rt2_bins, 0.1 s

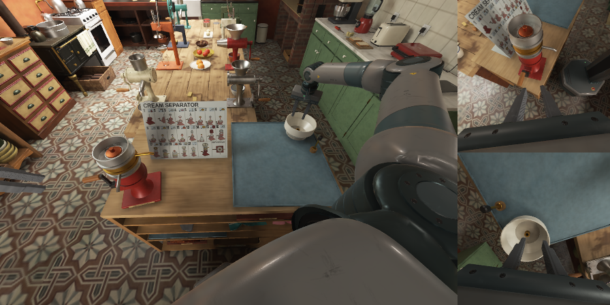R 563 -763 1002, 9 -16 -98, 87 49 0, 44. L 649 314 1132, 4 -50 -87, -100 -8 0, 36. Base. Head -32 50. Camera 121 -42 1601, 54 -33 -77, -53 -85 0

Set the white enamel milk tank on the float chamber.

0 128 123 122 127 128 127 167 128 128 128 128 128 128 184 128 128 128 128 128
